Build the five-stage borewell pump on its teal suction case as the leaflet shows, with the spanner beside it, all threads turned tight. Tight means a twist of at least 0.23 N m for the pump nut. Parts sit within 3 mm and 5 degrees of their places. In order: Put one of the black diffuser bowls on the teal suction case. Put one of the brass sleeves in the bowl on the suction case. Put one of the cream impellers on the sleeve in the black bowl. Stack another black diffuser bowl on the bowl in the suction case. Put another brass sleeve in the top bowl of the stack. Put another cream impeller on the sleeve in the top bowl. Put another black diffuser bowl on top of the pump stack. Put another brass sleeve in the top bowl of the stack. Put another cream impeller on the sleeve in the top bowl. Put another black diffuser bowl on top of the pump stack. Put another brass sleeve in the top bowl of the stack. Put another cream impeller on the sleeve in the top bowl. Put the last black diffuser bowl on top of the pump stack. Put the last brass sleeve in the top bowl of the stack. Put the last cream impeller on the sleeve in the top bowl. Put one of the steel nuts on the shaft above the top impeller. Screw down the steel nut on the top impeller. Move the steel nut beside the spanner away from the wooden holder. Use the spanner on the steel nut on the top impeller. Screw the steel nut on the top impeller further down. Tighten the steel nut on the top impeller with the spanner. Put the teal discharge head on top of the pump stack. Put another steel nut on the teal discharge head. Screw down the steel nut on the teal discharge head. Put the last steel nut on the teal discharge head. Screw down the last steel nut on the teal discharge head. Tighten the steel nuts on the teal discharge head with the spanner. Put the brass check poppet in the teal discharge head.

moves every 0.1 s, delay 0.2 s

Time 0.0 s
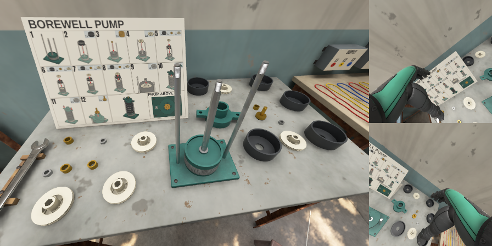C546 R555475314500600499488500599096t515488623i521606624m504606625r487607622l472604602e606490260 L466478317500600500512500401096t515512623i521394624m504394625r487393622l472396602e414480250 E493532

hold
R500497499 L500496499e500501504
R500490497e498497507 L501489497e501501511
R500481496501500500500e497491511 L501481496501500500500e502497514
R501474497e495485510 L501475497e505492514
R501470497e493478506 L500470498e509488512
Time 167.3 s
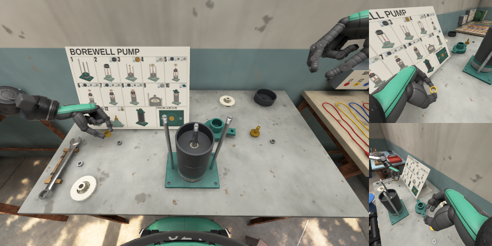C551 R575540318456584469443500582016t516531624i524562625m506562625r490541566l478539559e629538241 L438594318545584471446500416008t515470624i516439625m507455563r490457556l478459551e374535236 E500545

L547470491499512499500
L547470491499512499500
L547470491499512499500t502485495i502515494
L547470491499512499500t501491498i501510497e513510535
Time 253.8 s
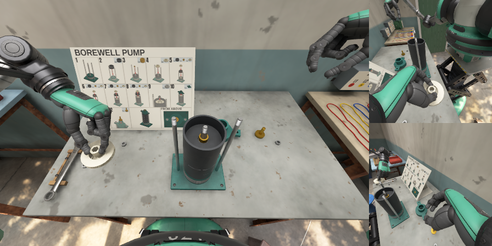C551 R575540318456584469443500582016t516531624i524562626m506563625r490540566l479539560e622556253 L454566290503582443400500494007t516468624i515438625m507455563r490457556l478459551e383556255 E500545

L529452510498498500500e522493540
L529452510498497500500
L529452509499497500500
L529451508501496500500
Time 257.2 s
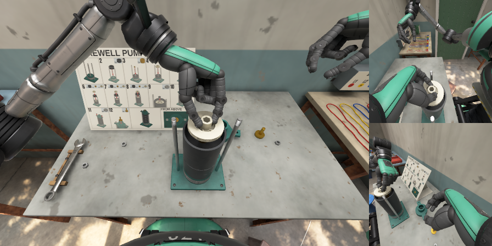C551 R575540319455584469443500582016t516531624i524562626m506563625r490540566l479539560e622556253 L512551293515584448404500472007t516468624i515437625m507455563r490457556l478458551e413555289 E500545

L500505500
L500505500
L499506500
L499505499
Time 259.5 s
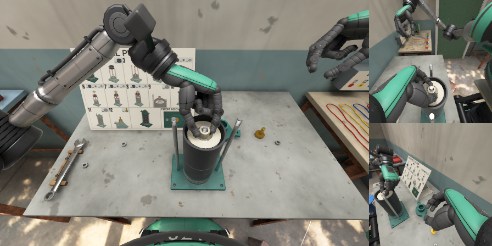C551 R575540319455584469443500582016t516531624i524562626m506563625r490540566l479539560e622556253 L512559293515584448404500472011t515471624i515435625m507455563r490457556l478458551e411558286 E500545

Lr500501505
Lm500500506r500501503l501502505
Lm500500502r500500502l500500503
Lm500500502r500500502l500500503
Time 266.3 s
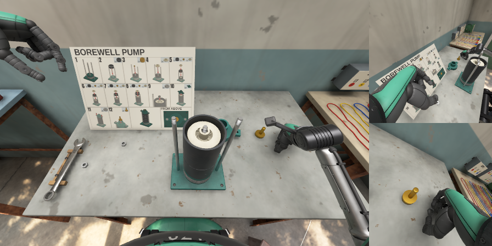C551 R591620320500600501553500585016t517525606i517568607m506543574r490540566l479539560e594595218 L430540318544584469442500418017t515475624i515431625m506457574r490460566l478461560e375535240 E500545

R499499500t499500501
hold
R500500500
hold
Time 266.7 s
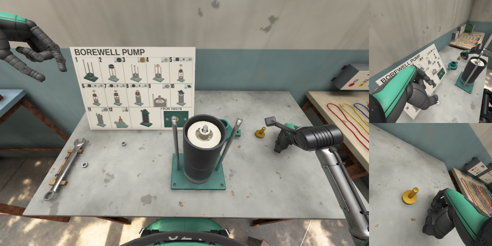C551 R591620320500600501553500585016t517525606i517569607m506543574r490540566l479539560e594595218 L430540318544584469442500418017t515475624i515431625m506457574r490460566l478461560e374535240 E500545

hold
Rt500504500i500496501
Rt500505500i500495500
Rt501504500
Rt501502500i501495500
Ri501495500
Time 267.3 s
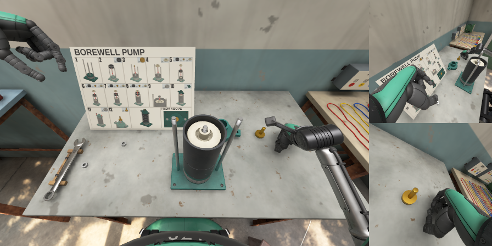C551 R592620320500600501553500585011t517528607i517566608m506543574r490540566l479539560e594595218 L430540318544584469442500418017t515475624i515431625m506457574r490460566l478461560e375535240 E500545

Rt500502500i500495500
Rt500503500i500495500
Rt500499499i500499499
Rt500501498i500497498m500500499r500500499l500501499
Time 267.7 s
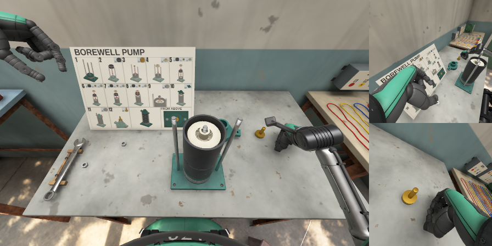C551 R591620320500600501553500585006t518531607i518561608m506543574r490540566l479539560e594595218 L430540318544584469442500418017t515475624i515431625m506457574r490460566l478461560e375535240 E500545

Rt501504497i501495497m501500497r500500497l501500497
Rt501506498l501501497
Ri501494498m500500497r500500497
Rm500500497r500500497l501500498
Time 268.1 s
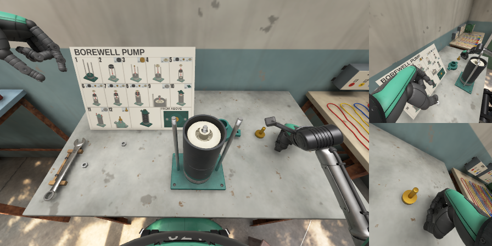C551 R591620320500600501553500585005t518531606i518560607m506543573r490540565l479539558e594595218 L430540318544584469442500418017t515475624i515431625m506457574r490460566l478461560e374535240 E500545

Rm500500497r500500497l500500498
Rt499505498m500500497r500500497l500500498
hold
Rm500500497r500501497l500501498
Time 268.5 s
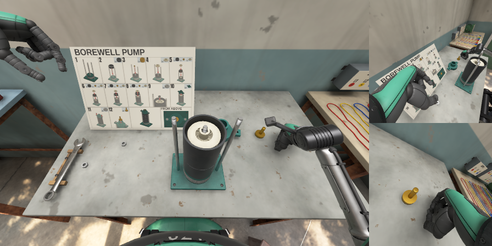C551 R591620320500600501553500585005t519532606i518560608m507543569r490540561l479539555e594595218 L430540318544584469442500418017t515475624i515431625m506457574r490460566l478461560e375535240 E500545

R500501500
hold
Rm500501498r499501498l500501498
hold
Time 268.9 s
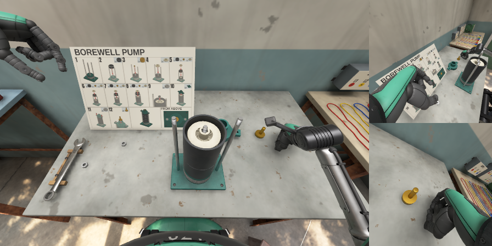C551 R591620320500600501553500585005t518532606i518560608m507543565r490541558l479541553e594595218 L430540318544584469442500418017t515475624i515431625m506457574r490460566l478461560e375535240 E500545

hold
R500493500m500501499r500502499
R501483500499499500500
R505472501500495500500
R509466501500490500500
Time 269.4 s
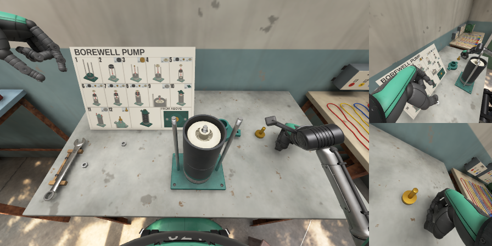C551 R591618320500600501553500585005t518532606i518560608m507545563r490543556l478542551e594595218 L430540318544584469442500418017t515475624i515431625m506457574r490460566l478461560e374535240 E500545

R513460501500485500500
R515457500500482500500
R515455499500481500500
R514454499500481500500
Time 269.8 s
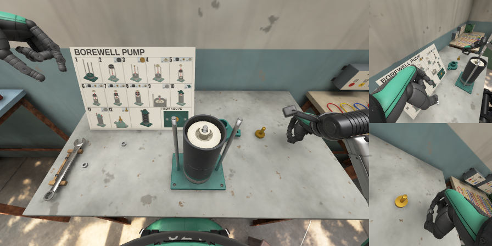C551 R596602320500600500536500593005t517532606i518560608m507545563r490543556l478542551e601591222 L430540318544584469442500418017t515475624i515431625m506457574r490460566l478461560e375535240 E500545

R512454497500481499500
R510455495500481499500
R508455494500481499500
R505454493500481499500
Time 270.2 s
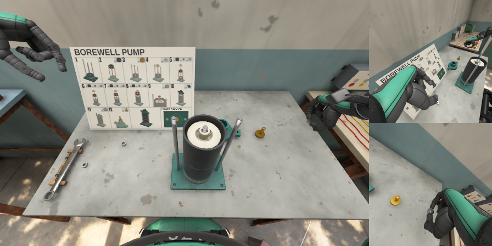C551 R601585319501600501513499599005t517532606i518560608m507545563r490543556l478542551e607586226 L430540318544584469442500418017t515475624i515431625m506457574r490460566l478461560e375535240 E500545

R497453493500482498500
R488454494500482498500e525466513
R480458496499482499500e525462511
R475463498499482501500e519465514
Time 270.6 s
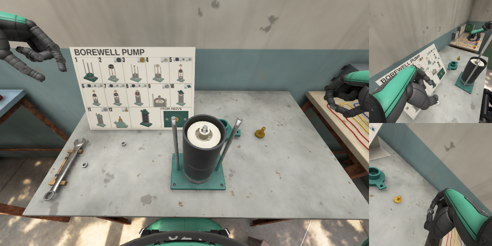C551 R600564317503600501483499599005t517532606i518560608m507545563r490543556l478542551e617575234 L430540318544584469442500418017t515475624i515431625m506457574r490460566l478461560e374535240 E500545

R469467500499482502500
R465469502500482502500
R462470503500483502500
R462472503499485502500
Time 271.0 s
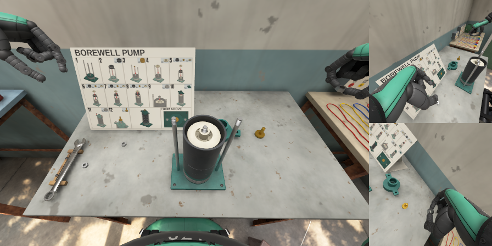C551 R589550316502600501459500591005t517532606i518560608m507545563r490543556l478542551e624560241 L430540318544584469442500418017t515475624i515431625m506457574r490460566l478461560e374535240 E500545

R469479503499488502500
R479486502500492502500
R488493502
hold
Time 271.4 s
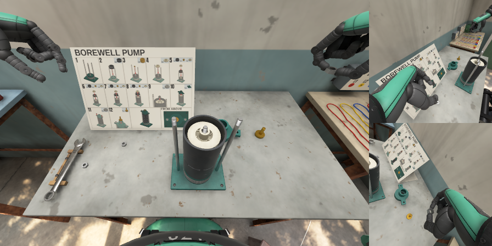C551 R577542317501600500444501583005t517532606i518560608m507545563r490543556l478542551e627548245 L430540318544584469442500418017t515475624i515431625m506457574r490460566l478461560e375535240 E500545

R500500501500500501500
R500500500
B499500500
B491500500
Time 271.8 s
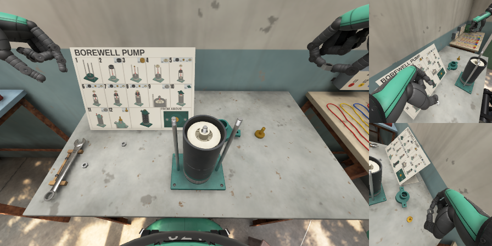C551 R575541317500600500443500582005t517532606i518560608m507545563r490543556l478542551e627547247 L430540318544584469442500418017t515475624i515431625m506457574r490460566l478461560e374535240 E500545

B476500500
B459500500
B449500500
B447500500
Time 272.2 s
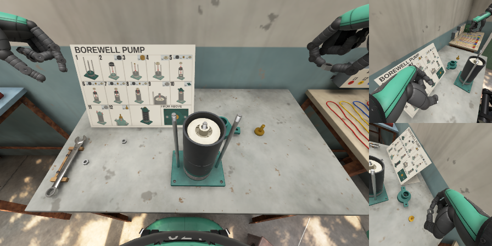C551 R575541317500600499443501582005t517532606i518560608m507545563r490543556l478542551e627546246 L430541318544584468442499418016t515475624i515431625m506457574r490460566l478461560e375535240 E500545

B452502497
B465503497
Ri501493496 B483502499
hold
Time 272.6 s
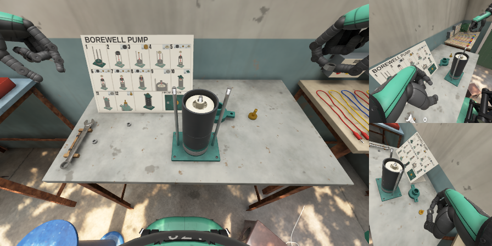C551 R575540316500600500443500582005t517532606i518560608m507545563r490543556l478542551e626547248 L430540317544584469442500418017t515475624i515431625m506457574r490460566l478461560e374533240 E500545

hold
hold
hold
hold
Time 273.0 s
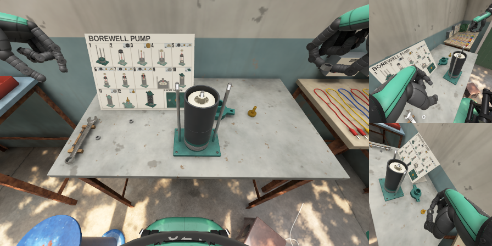C551 R575541317500600499443501582005t517532606i518560608m507545563r490543556l478542551e627546244 L430541318545584468442499418017t515475624i515431625m506457574r490460566l478461560e375534237 E500545

hold
hold
hold
hold
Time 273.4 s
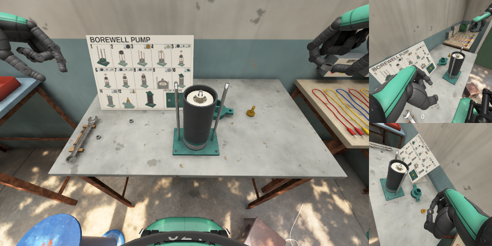C551 R575540317500600500443500582005t517532606i518560608m507545563r490543556l478542551e627547247 L430540318544584469442500418017t515475624i515431625m506457574r490460566l478461560e375535241 E500545

hold
R500496497 L500496497
R500490498e500490498 L500490498e501497501
R500482499e500480495 L500482499e502493503
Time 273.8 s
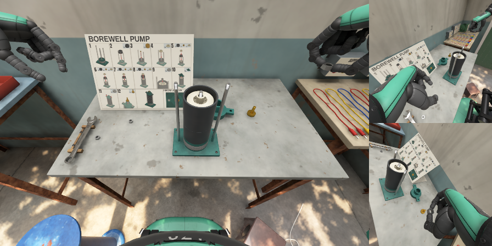C551 R575540317500600500443500582005t517532606i518560608m507545563r490543556l478542551e627547247 L430540318544584469442500418017t515475624i515431625m506457574r490460566l478461560e374535240 E500545

R500474500501500500500e500471494 L500475500501500500500e503488504
R500472499e499471498 L500473499e505490508
R500472500e499473501 L500472499e506492511
R500476501e498477502 L500476501e506494511
